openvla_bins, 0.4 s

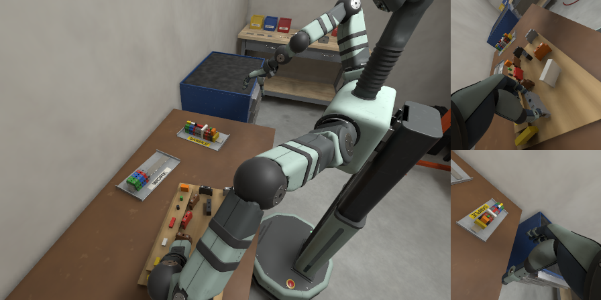R 129 -271 955, -5 73 68, -82 -42 40, 81, tips 13 -10 103, 18 89 104, 3 89 105, -11 90 102. L -111 316 589, -4 74 67, 4 67 -74, 23, tips 12 -14 105, 12 -63 105, 5 -36 58, -9 -34 51. Base. Camera 718, 5 -74 -68

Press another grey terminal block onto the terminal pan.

128 128 128 128 128 128 255 128 128 128 128 128 128 128 128 128 128 128 128 97 70 149 130 98 102 27 128 128 128 128 128 128 128 128 127 128 128 126 128 128 128
